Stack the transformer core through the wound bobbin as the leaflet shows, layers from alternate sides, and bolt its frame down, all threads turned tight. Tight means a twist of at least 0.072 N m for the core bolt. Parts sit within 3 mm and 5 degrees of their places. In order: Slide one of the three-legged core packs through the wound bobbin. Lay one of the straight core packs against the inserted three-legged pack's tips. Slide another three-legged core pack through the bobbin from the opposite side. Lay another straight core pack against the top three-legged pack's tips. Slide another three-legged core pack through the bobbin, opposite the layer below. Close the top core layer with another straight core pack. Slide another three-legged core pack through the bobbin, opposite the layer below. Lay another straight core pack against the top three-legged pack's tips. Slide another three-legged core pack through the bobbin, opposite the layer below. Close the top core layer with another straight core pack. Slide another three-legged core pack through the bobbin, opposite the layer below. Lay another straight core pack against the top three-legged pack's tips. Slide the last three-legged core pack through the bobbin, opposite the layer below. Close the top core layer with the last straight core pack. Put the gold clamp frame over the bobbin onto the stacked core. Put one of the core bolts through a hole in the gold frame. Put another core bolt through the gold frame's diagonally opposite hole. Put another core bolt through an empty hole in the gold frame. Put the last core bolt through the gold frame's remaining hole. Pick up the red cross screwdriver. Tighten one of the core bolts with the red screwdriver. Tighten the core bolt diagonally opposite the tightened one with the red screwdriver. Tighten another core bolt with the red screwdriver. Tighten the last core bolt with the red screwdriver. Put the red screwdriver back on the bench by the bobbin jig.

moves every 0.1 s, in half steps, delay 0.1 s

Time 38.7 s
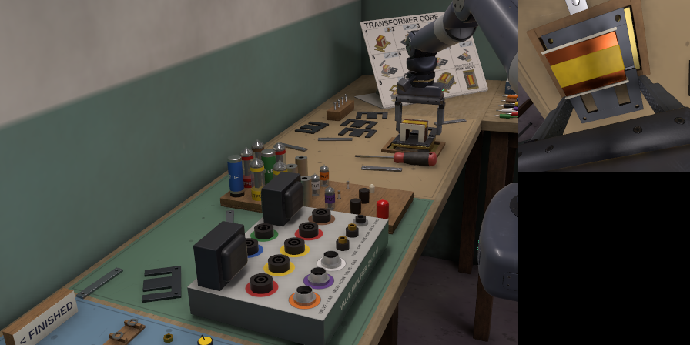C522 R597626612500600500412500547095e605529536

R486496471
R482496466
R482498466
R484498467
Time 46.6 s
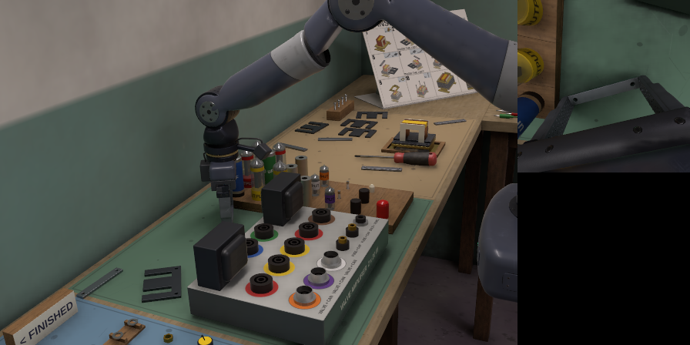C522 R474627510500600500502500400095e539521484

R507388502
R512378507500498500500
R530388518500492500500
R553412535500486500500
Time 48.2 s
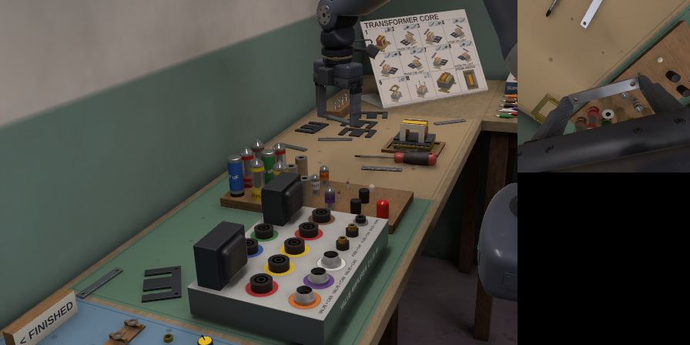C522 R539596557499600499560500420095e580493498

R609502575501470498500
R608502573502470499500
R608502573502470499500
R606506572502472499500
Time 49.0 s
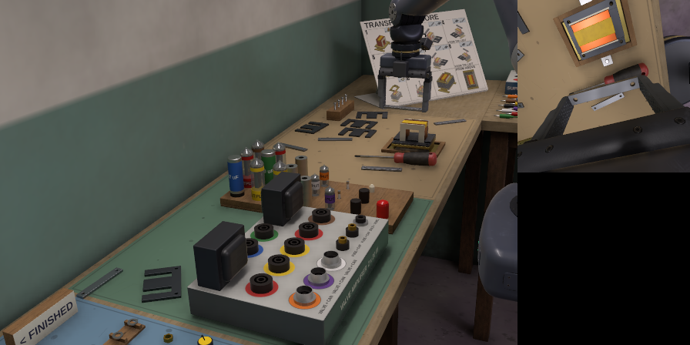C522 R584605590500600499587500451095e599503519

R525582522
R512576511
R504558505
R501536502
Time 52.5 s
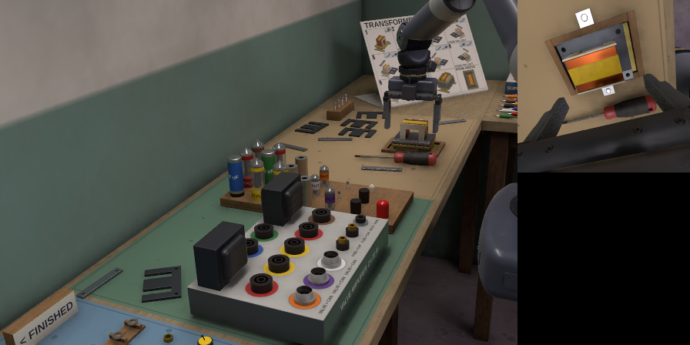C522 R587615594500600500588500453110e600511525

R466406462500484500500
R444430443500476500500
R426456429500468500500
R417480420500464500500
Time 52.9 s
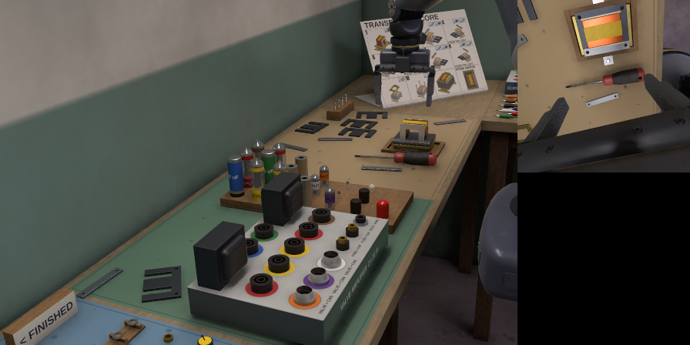C522 R576597583500600500595500470110e597497511

R411494413500462500500
R408500412500460500500
R408500412498460501500
R410498411498462501500
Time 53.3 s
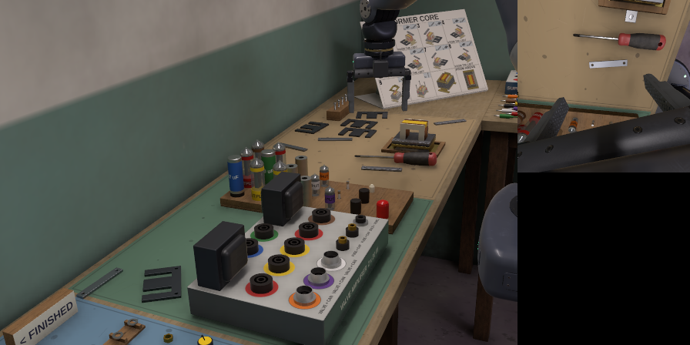C522 R556596564500600500600500499110e589491501

R410498411500460500500
R410500411500460500500
R410500411498462501500
R408498412499462502500
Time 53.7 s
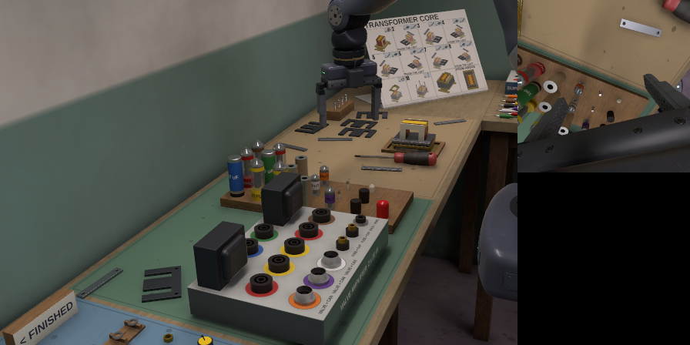C522 R537596545501600500596499529110e581488491

R408498412499460502500
R411498413500460500500
R411498413500460500500
R411498413499460502500
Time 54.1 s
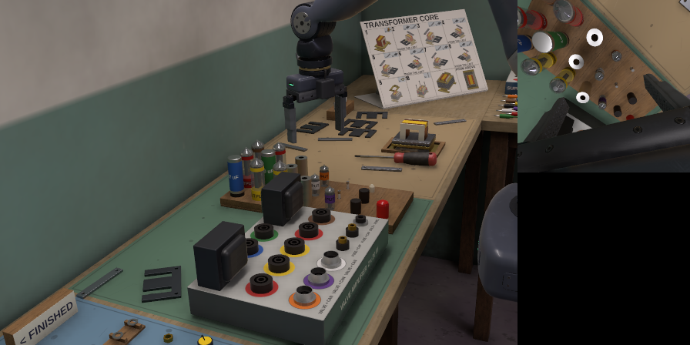C522 R517596525501600501583499556110e573488483

R411500413499460502500
R408500412500462500500
R411498413500462500500
R411498413498460501500
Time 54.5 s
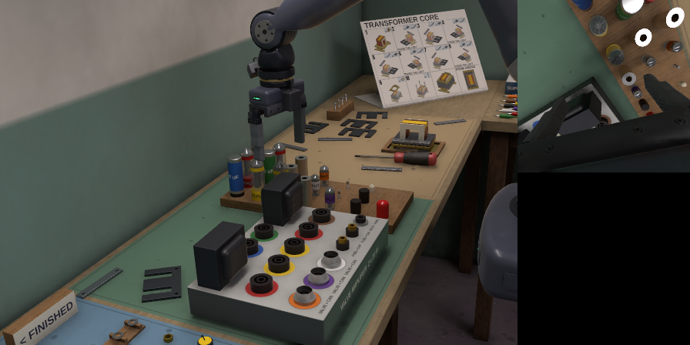C522 R497596506501600501563499578110e563492476

R411498413498460501500
R411498413499462502500
R410498411501460502500
R411498413501460502500
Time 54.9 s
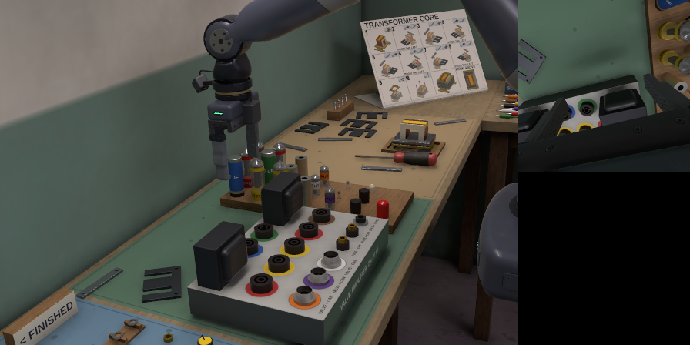C522 R478596486500600500536500593110e551499468

R411498413498460501500
R412498415498460501500
R413506414501462502500
R419518419501464502500
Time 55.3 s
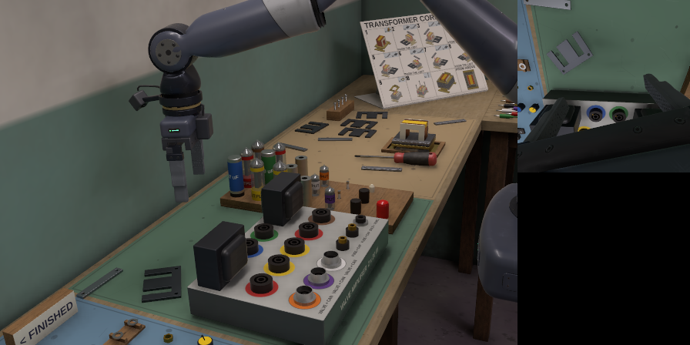C522 R458596467501600500507500600110e539512460

R431540432499468502500
R448568450498476501500
R467584470500486500500
R486588487501494502500
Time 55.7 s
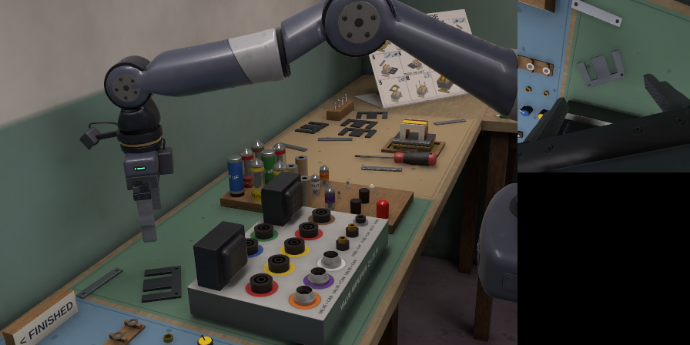C522 R446610455501600500489500599110e528531454

R497572497
R502546499
R502524501
R502508501
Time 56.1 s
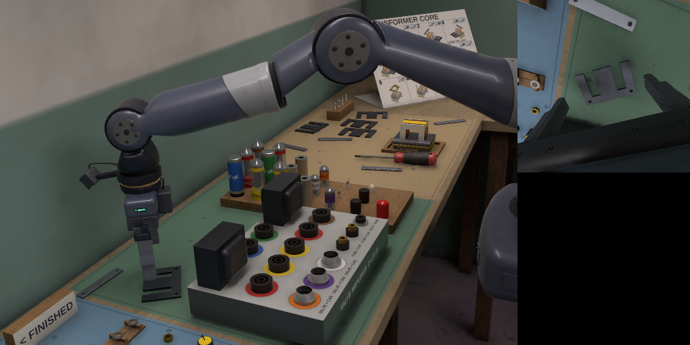C522 R445622454500600500488500599110e526536454

R502500501
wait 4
R505498503
hold
hold
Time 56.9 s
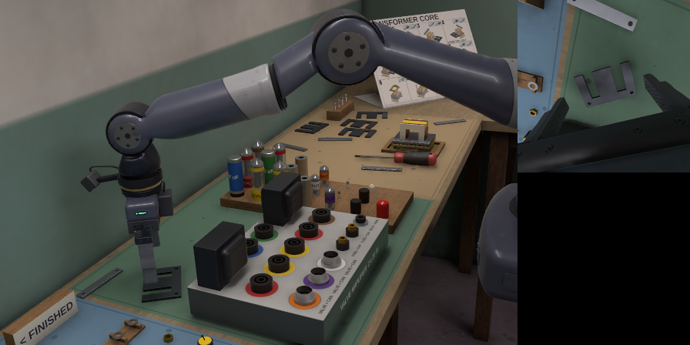C522 R446622455500600500488500599110e526536454

hold
R502506501
R502518501
R502532501500498500500
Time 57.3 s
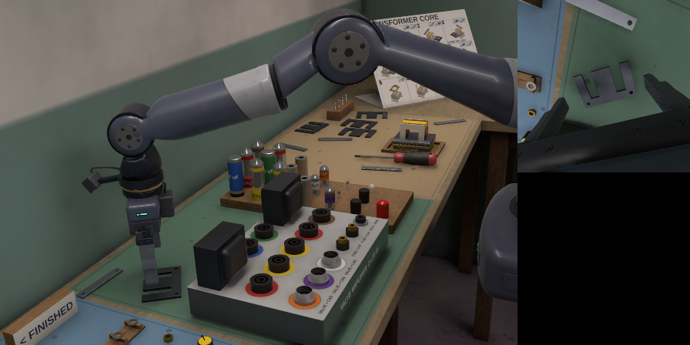C522 R446623455500600500488500599110e526536454

R501542502
R502538501
R502528501
R502514501
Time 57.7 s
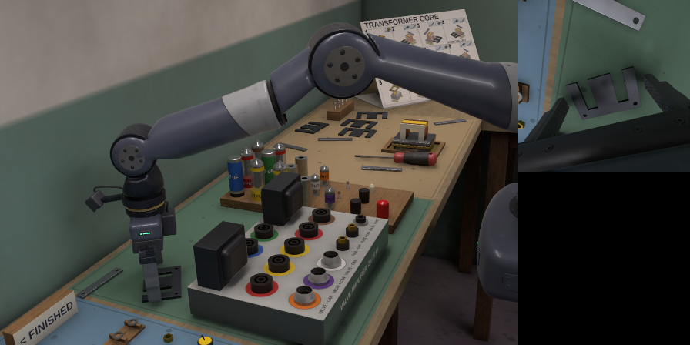C522 R446632455500600500487500599110e525542454

R502508501
hold
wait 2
R502500499498500501476
hold
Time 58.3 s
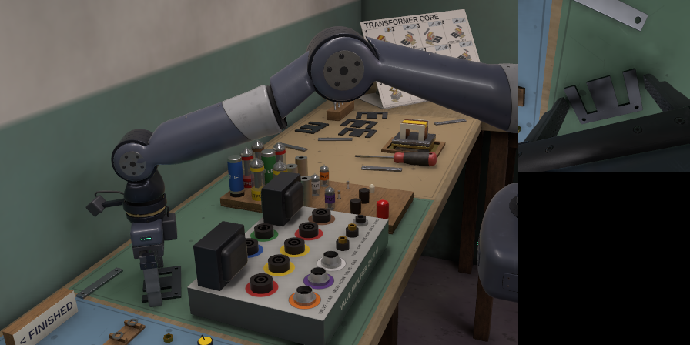C522 R446633455500600501487499599109e524542455

hold
hold
hold
R504500499
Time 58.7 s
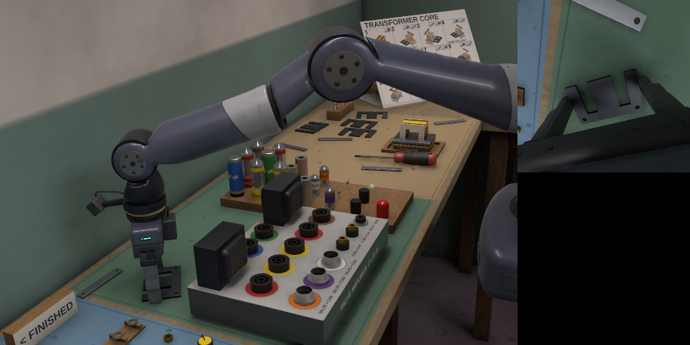C522 R446633455500600500487500599095e524543455

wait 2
R504486499
R504470499
R502438501
R502412501
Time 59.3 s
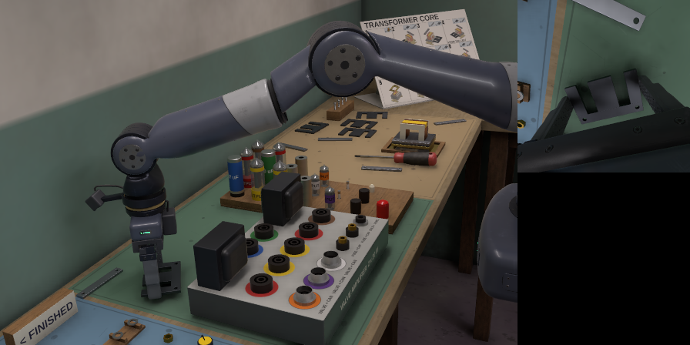C522 R446627455500600500487500599095e526538455

R505386505500502500500
R513380511500504500500
R530390527500512500500
R550412544500522500500
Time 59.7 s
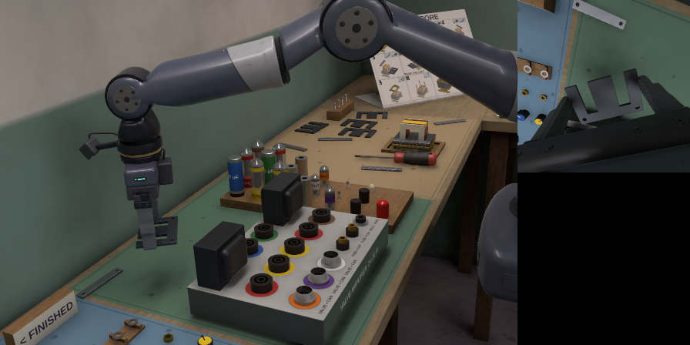C522 R448604458500600500492500600095e531524456

R572444565500530500500
R587472579499538498500
R596488589499542498500
R596496589500542500500
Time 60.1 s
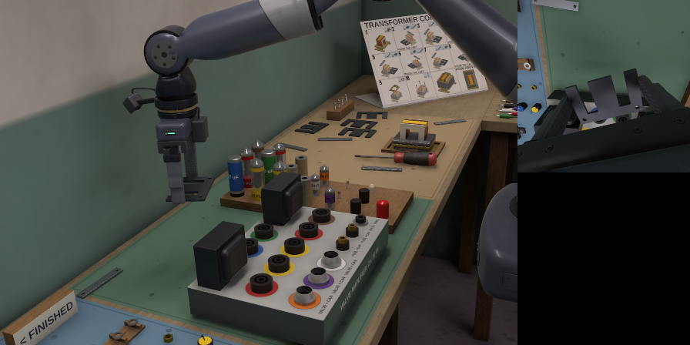C522 R463596472500600500515501599095e541509461

R598498589502542499500
R598498589501542498500
R596496589499542498500
R596496591500542500500
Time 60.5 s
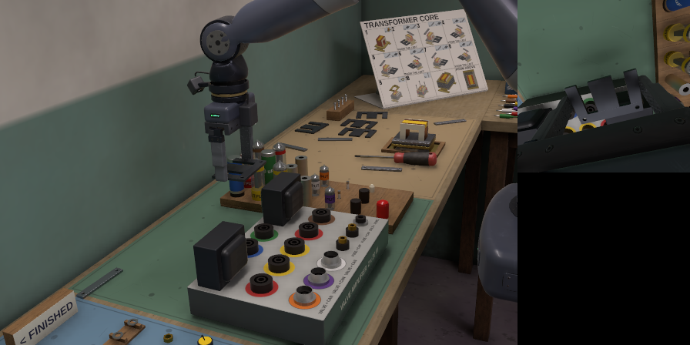C522 R486596494500600500549500587095e557495471

R598496589500542500500
R598498589500542500500
R596498589499542498500
R596498589499542498500
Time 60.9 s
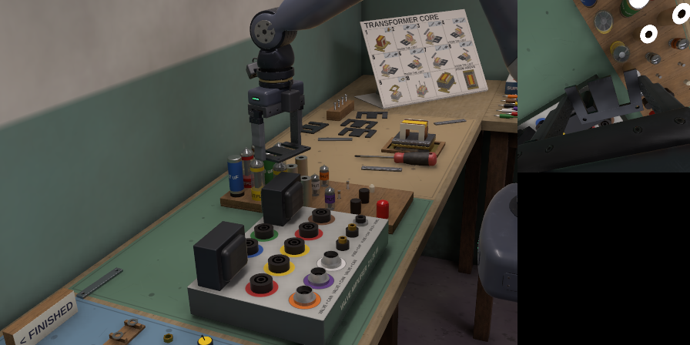C522 R506596514500600499574501568095e568490479

R596498589502542499500
R597496587502542499500
R595496587500542500500
R596498589500542500500
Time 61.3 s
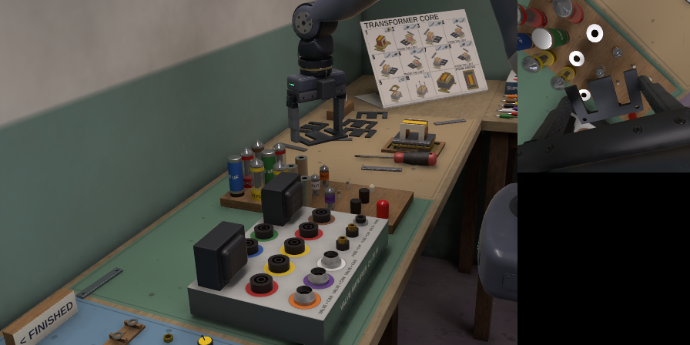C522 R527596533499600500591501541095e578487486

R598498589499542498500
R595498587501542498500
R596498589502542499500
R596498589500542500500
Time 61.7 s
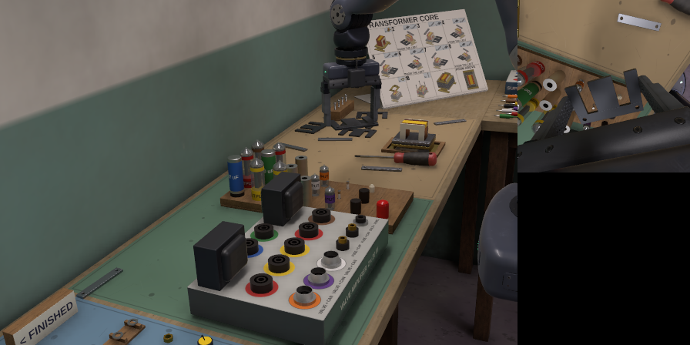C522 R548596553500600500600500510095e586488495

R593496588500542500500
R593498588501542498500
R593500588501540498500
R593504586500540500500
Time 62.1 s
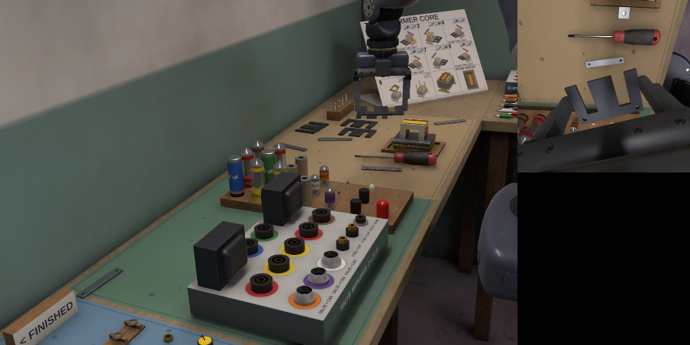C522 R565596570500600500598500482095e592491502

R585522580500536500500
R572542569500530500500
R552564552502522499500
R533576534502512499500
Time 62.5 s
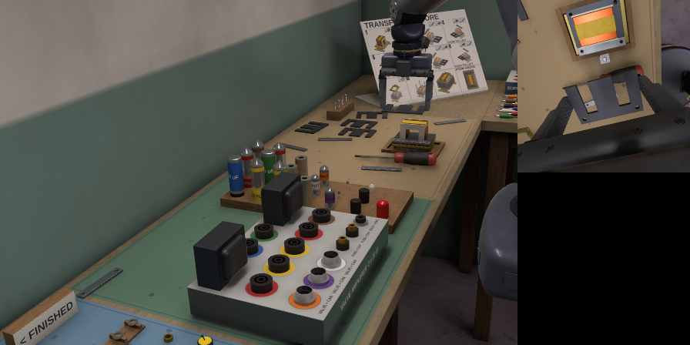C522 R582602587500600499590500457095e599499514

R516582520502506499500
R508576512
R505558505500500500500
R502534501
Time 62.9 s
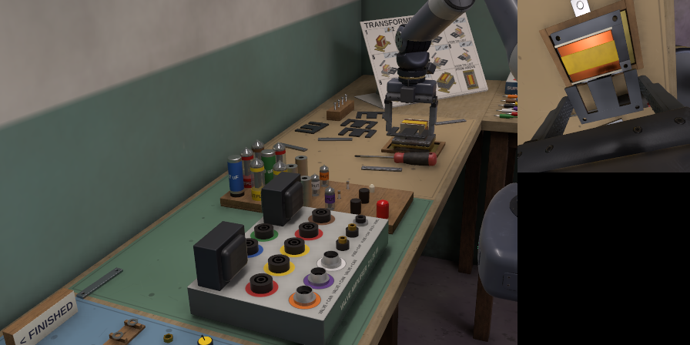C522 R586621591500600500589500454095e600511525

R500514500
hold
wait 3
R499498496
hold
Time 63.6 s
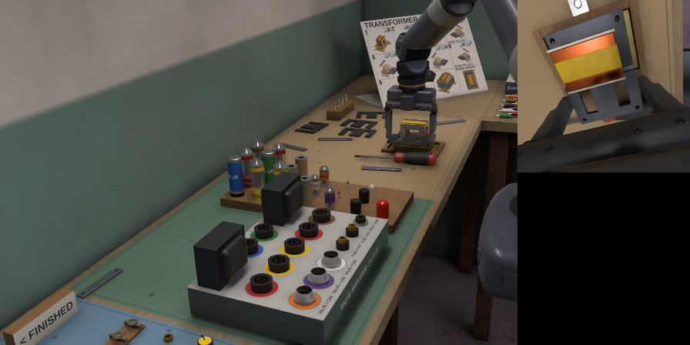C522 R586623591500600500589500454095e599512526

R499498496
hold
hold
hold
R502496501
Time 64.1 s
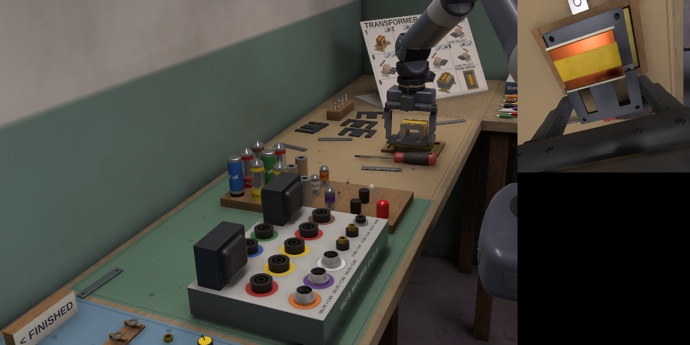C522 R586623591500600500589500454095e599512526

R506498507
R508498512500498500500
R509498516
R515502523
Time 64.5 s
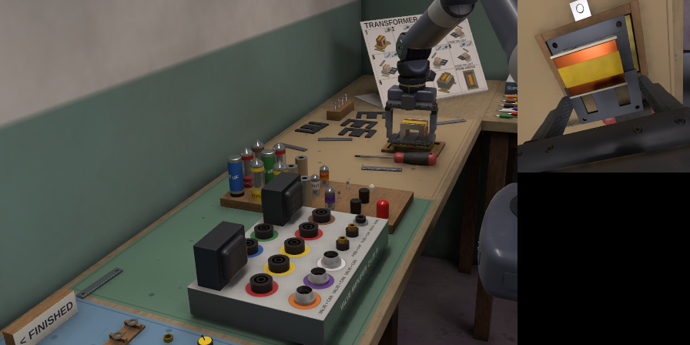C522 R587623593500600500589500455095e600513526

R519504530
R517504532
R517504531
R512502521
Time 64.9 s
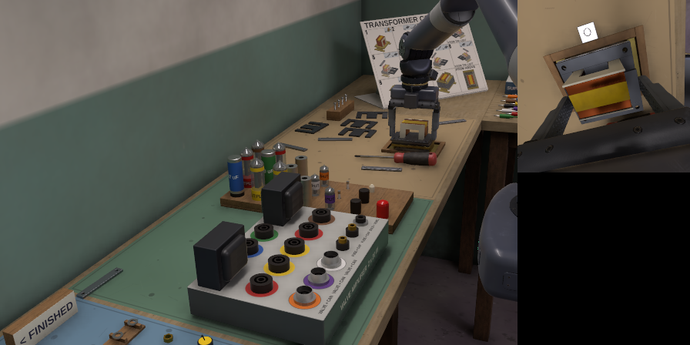C522 R591625601500600500589500455095e602519531

R508500512
R504498505
hold
hold
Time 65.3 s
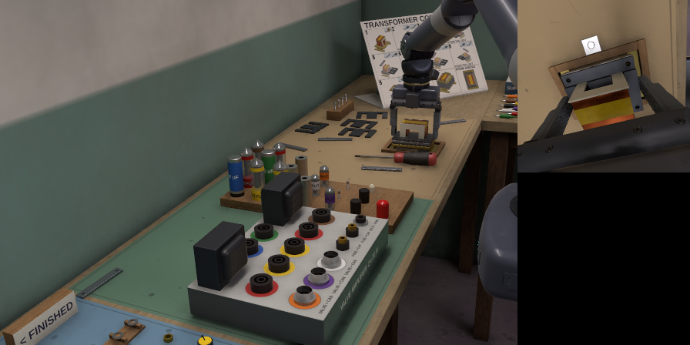C522 R592625603500600500589500454095e603521532

hold
hold
R499496498500502500500
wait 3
R499498498500500500515
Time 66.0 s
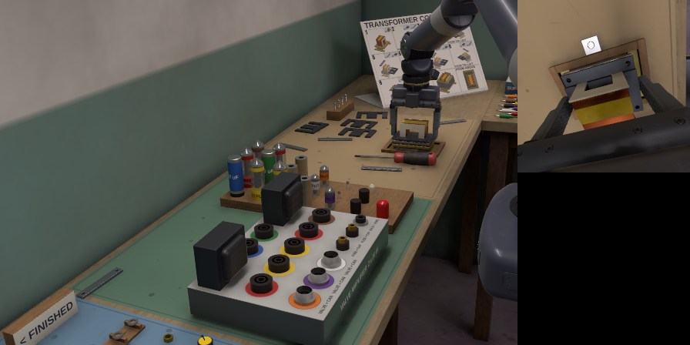C522 R592625603500600500589500454095e602521532

hold
hold
R501500498
R501496498
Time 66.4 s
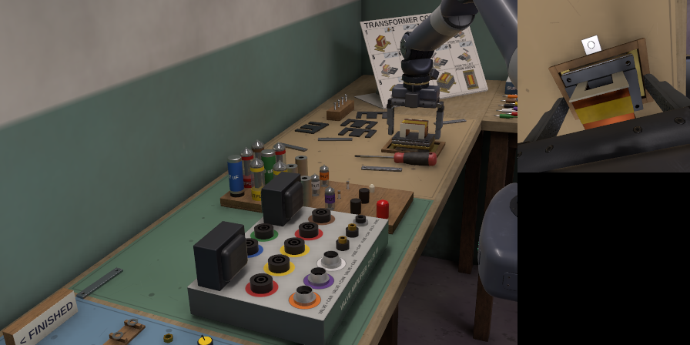C522 R592625603500600500589500454110e602521532

R501488498
R499472498
R499456498
R499446498
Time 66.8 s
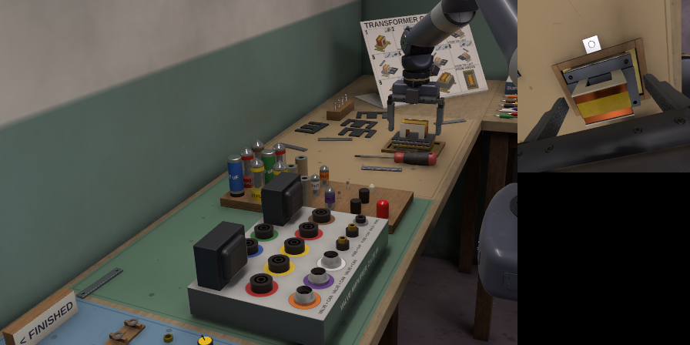C522 R592620603500600500589500454110e603518530

R501442498
R501452496
R499466498
R499482498
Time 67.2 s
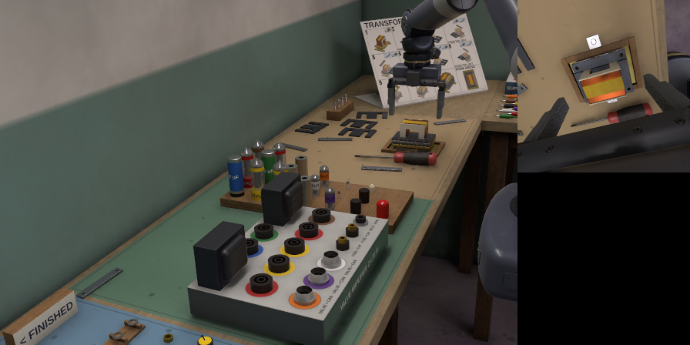C522 R592610603500600500589500454110e603513527

hold
hold
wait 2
B500501500
B500510500
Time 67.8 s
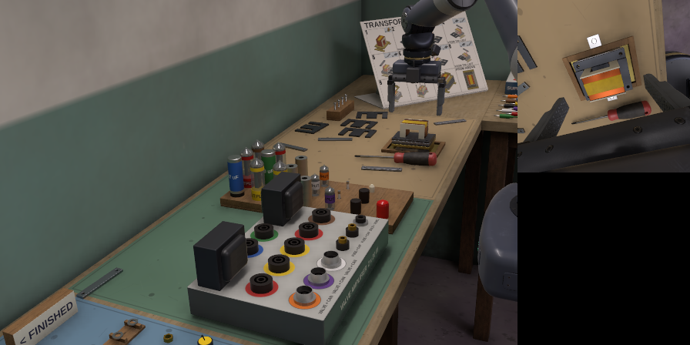C522 R592609603500600500589500454110e603513527

B499525501
B499540501
R498494494 B499548501
B499547501
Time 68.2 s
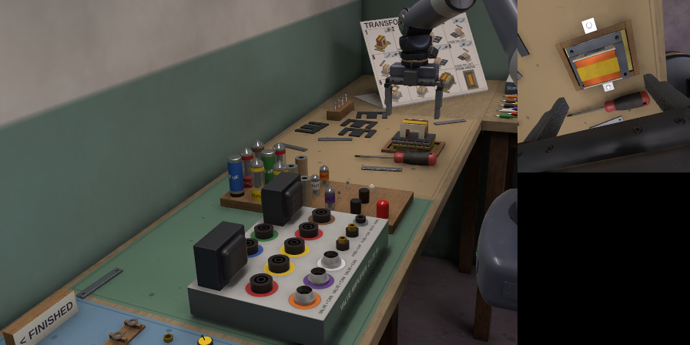C522 R586609591500600500589500454110e596513513

B499539501
B499524501
B501511500
B507511500
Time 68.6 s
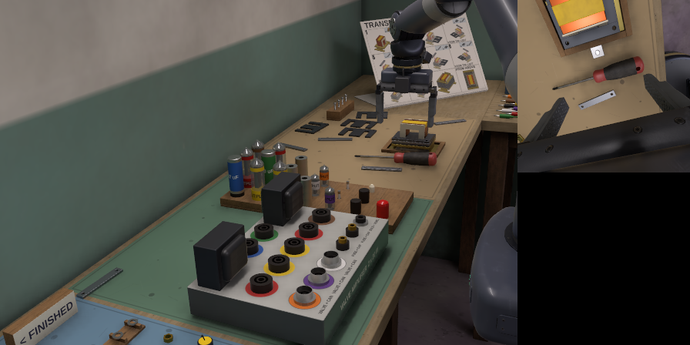C522 R579609578500600500589500454110e591513503

B515524500
B522537500
B525543499
B524541499
